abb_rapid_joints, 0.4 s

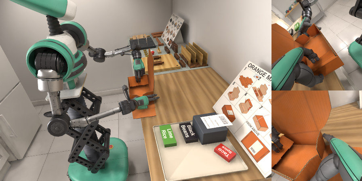R joints -10 19 -7 109 68 -48 10, 406 -71 901, -5 85 -53, 100 6 1, 96, tips 16 -28 116, 24 141 100, 4 154 102, -10 37 60, -20 37 54. L joints 24 36 -25 103 76 -86 -57, 409 139 936, 0 -1 -100, 0 100 -1, 42, tips 15 -26 125, 24 -82 125, 6 -83 125, -10 -40 66, -21 -39 59. Torso joints 350. Base. Camera 375 -978 1549, 0 84 -54, 99 -8 -12
T_ROB_R: MoveAbsJ [-10.2,18.9,-6.9,109.2,68.0,-48.1,10.4], vmax, fine, tool0;
T_ROB_R: g_MoveTo 96.0;
T_ROB_R: Set_thumb [16.3,-28.0,116.1];
T_ROB_R: Set_index [23.7,141.5,99.7];
T_ROB_R: Set_middle [4.3,153.8,101.7];
T_ROB_R: Set_ring [-9.6,37.4,59.6];
T_ROB_R: Set_little [-20.3,37.3,54.5];
T_ROB_L: MoveAbsJ [24.4,36.5,-25.2,103.1,75.7,-86.4,-57.3], vmax, fine, tool0;
T_ROB_L: g_MoveTo 41.6;
T_ROB_L: Set_thumb [15.1,-25.9,124.6];
T_ROB_L: Set_index [24.0,-81.8,125.3];
T_ROB_L: Set_middle [6.2,-83.1,125.2];
T_ROB_L: Set_ring [-9.9,-40.1,66.4];
T_ROB_L: Set_little [-20.9,-39.4,59.2];
Set_torso [349.5];
Set_base [0.0,0.0,0.0];

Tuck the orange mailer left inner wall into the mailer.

T_ROB_R: MoveAbsJ [-9.9,18.3,-7.0,107.1,70.2,-47.9,9.1], vmax, fine, tool0;
T_ROB_R: Set_thumb [22.9,-32.2,112.0];
T_ROB_R: Set_index [23.7,143.1,98.5];
T_ROB_R: Set_middle [4.3,153.7,101.8];
T_ROB_R: Set_ring [-9.5,37.6,58.6];
T_ROB_R: Set_little [-19.8,38.7,54.4];
T_ROB_L: MoveAbsJ [28.6,36.4,-30.6,104.2,69.0,-90.5,-52.3], vmax, fine, tool0;
T_ROB_L: g_MoveTo 35.6;
T_ROB_L: Set_thumb [14.9,-31.0,124.6];
T_ROB_L: Set_index [23.2,-81.7,125.3];
T_ROB_L: Set_middle [6.3,-81.9,125.2];
T_ROB_L: Set_ring [-10.0,-40.2,66.6];
T_ROB_L: Set_little [-20.6,-39.4,59.0];
Set_base [0.1,0.1,0.0];
